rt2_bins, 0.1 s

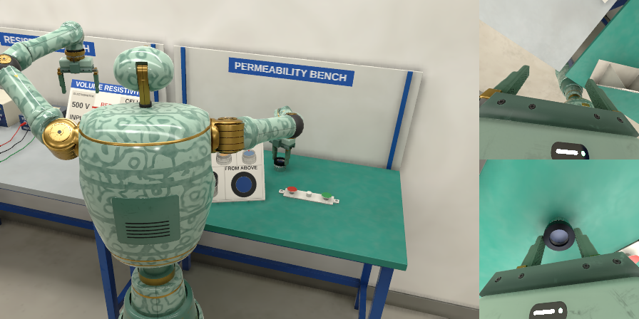R 514 -531 51, 0 -1 -100, -78 -63 1, 58. L 479 275 399, 0 0 -100, 0 -100 0, 110. Base. Camera -1149 -109 976, 87 -12 -48, -12 -99 3

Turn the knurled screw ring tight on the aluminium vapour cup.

0 128 128 127 128 128 128 149 128 128 128 128 128 128 0 128 128 128
